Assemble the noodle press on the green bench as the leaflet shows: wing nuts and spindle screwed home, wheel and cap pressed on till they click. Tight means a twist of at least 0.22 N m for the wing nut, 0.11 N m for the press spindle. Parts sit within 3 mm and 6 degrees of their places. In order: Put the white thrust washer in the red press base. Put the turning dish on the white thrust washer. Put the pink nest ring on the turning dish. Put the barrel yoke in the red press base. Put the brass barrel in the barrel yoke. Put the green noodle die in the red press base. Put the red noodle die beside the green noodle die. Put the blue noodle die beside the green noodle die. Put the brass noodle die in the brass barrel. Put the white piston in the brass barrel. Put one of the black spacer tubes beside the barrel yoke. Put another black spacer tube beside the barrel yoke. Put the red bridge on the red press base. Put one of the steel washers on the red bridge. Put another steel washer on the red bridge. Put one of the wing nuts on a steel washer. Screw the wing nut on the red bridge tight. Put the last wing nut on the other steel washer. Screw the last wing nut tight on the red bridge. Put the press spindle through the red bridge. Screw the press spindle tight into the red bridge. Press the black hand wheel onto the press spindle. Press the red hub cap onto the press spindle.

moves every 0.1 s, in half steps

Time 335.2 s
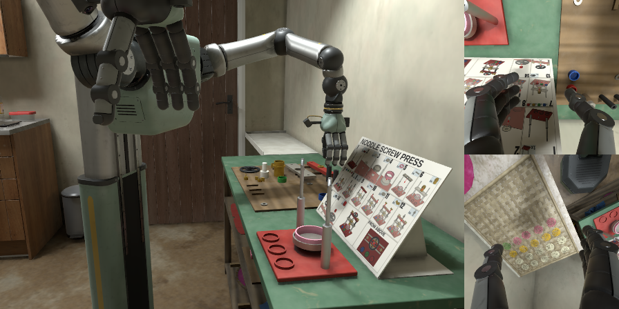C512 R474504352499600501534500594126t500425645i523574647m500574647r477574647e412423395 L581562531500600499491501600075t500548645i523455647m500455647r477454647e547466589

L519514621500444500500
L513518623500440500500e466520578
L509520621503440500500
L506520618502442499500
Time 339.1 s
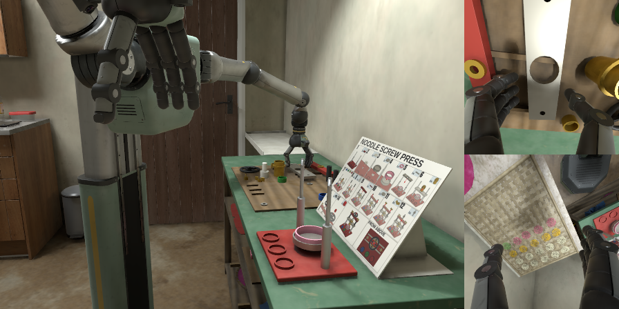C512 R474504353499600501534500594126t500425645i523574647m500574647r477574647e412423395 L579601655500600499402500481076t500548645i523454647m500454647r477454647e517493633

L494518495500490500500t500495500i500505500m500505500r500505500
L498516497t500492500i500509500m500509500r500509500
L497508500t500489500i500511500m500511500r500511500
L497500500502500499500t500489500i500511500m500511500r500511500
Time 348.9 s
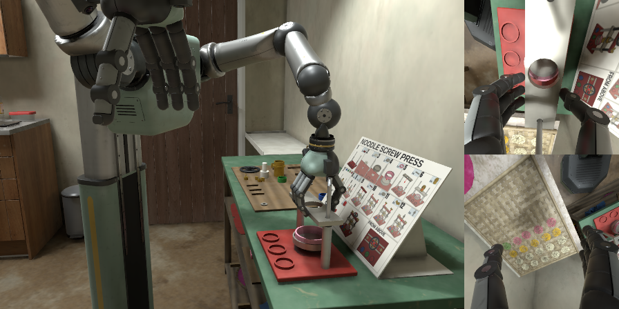C512 R474504352499600501534500594126t500425645i523574647m500574647r477574647e411423395 L552577456499600502599501512057t500539645i523465647m500465647r477465646e543471521

Lt500500499i500499500m500499500r500499500
Lt500502500i500497500m500497500r500497500
Lt500506500i500493500m500493500r500493500
Lt500509500i500492500m500492500r500492500
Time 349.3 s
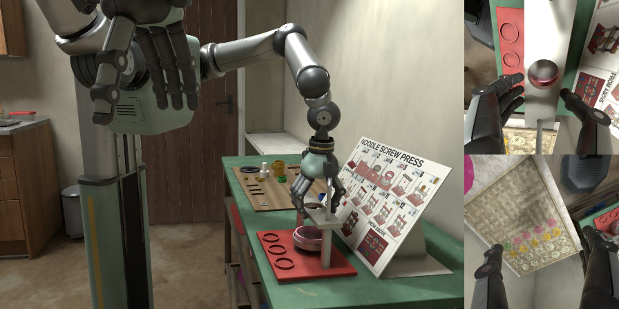C512 R474504352499600501534500594126t500425645i523574647m500574647r477574647e412423395 L552578456499600502599501512062t500541645i523462647m500462647r477462646e543472521

Lt500506500
Lt500502500i500497500m500497500r500497500
L500486503t500497500i500501500m500501500r500501500
L500464503t500490500i500505500m500505500r500506500e494474502
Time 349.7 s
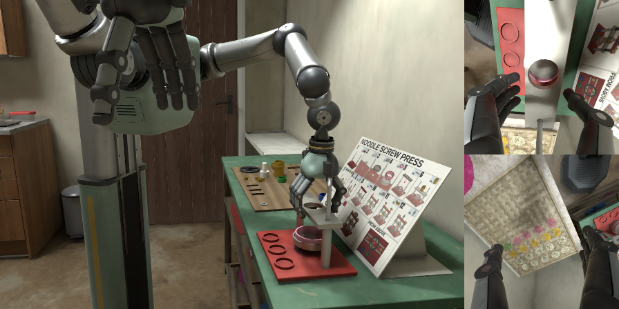C512 R474504352499600501534500594126t500425645i523574647m500574647r477574647e412423395 L552577456499600502599501512072t500546645i523456647m500456647r477456646e543471521

L496450518t500497500i500503500m500503500r500503500
L492450546t500495500i500503500m500503500r500503500
L492464576497498500500t500501500i500501500m500501500r500501500
L490486603497494500500r500501500
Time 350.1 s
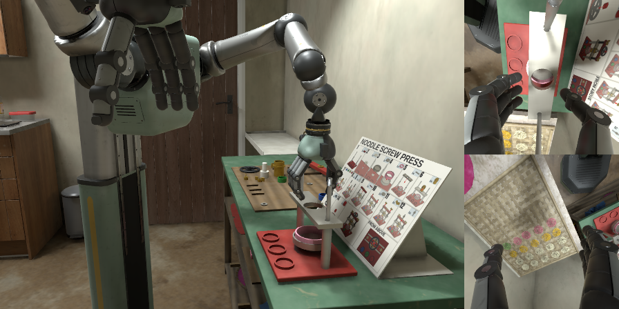C512 R474504352499600501534499594126t500425645i523574647m500574647r477574647e412423395 L551567464499600501599500512063t500540645i523460647m500460647r477460646e545463532

L488500617497492500500r500499500e526486601
L485506619497490500500r500499500
L485506616500486500500
L486506611501484502500
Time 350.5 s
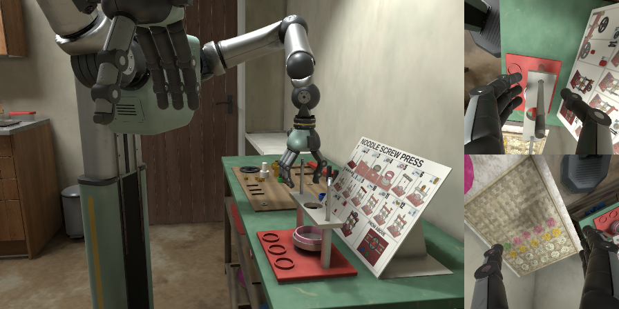C512 R474504352499600501534500594126t500425645i523574647m500574647r477574647e412423395 L549568490500600500598500520064t500541645i523460647m500460647r477460646e550461556

L488504594500484500500
L490504567500488500500
L494502539501494502500
L499500516
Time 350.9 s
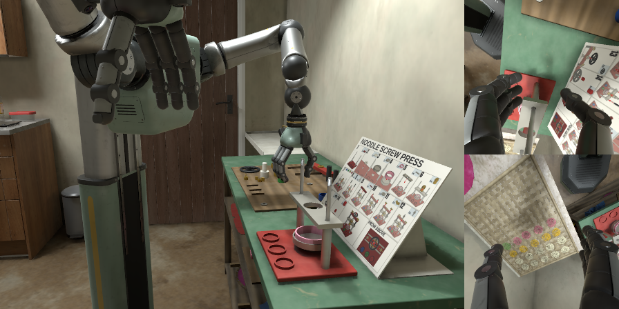C512 R474504352499600501534500594126t500425645i523574647m500574647r477574647e412423395 L547569505500600499596500529064t500541645i523460647m500460647r477460646e550462570

hold
hold
hold
B501498505
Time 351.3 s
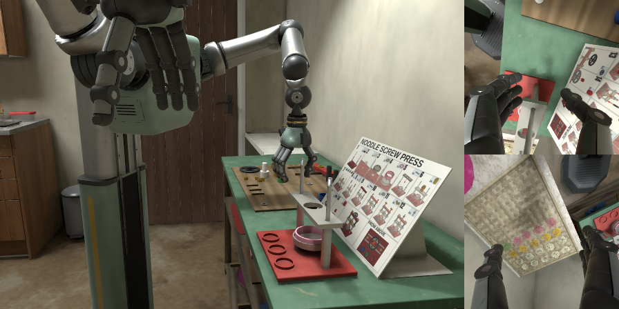C512 R474504352499600501534500594126t500425645i523574647m500574647r477574647e412423395 L547569505500600500596500529064t500541645i523460647m500460647r477460646e550462571

B503492519
B506485536
B508480548
L499500498 B508480550
